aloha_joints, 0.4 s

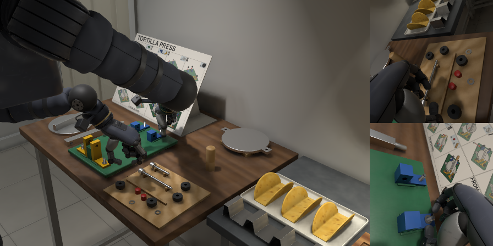R joints 55 0 -93 54 64 -31 -3, 528 131 29, 0 0 -100, 46 89 0, 13, tips 17 27 107, 18 66 108, 6 44 69, -10 41 60, -22 41 55. L joints -9 11 -50 119 -8 -69 13, 292 -40 81, 0 0 -100, -78 63 0, 13, tips 18 -27 106, 18 -67 107, 6 -43 74, -10 -40 66, -21 -39 59. Torso joints 921. Base. Camera -164 -884 699, 55 70 -46, 79 -61 0
[-0.165, 0.198, -0.878, 2.085, -0.138, -1.198, 0.221, 0.14, 0.018, -0.027, 0.106, 0.018, -0.067, 0.107, 0.006, -0.043, 0.074, -0.010, -0.040, 0.066, -0.021, -0.039, 0.059, 0.952, 0.007, -1.622, 0.948, 1.114, -0.538, -0.061, 0.14, 0.017, 0.027, 0.107, 0.018, 0.066, 0.108, 0.006, 0.044, 0.069, -0.010, 0.041, 0.060, -0.022, 0.041, 0.055, 0.921, 0.000, 0.000, 0.000]

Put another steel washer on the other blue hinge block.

[-0.068, -0.033, -1.010, 1.799, -0.261, -1.165, 0.308, 0.14, 0.018, -0.027, 0.106, 0.018, -0.067, 0.107, 0.006, -0.043, 0.074, -0.010, -0.040, 0.065, -0.021, -0.040, 0.059, 1.070, 0.258, -1.631, 1.304, 1.176, -0.629, -0.061, 0.15, 0.017, 0.026, 0.107, 0.018, 0.067, 0.108, 0.006, 0.044, 0.073, -0.010, 0.040, 0.065, -0.021, 0.040, 0.058, 0.920, 0.000, 0.000, 0.000]
